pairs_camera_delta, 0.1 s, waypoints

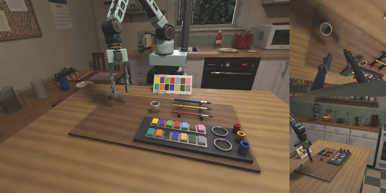R -115 -36 716, 13 98 16, 91 -18 38, 48. Base. Camera 383, -4 -89 -45

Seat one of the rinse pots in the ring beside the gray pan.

position x=-30 y=-17 z=+41 rotation rx=-2.6 ry=+8.3 rz=+0.5 grip=+1 | base forward=-1 left=+0 turn_left=+0.0
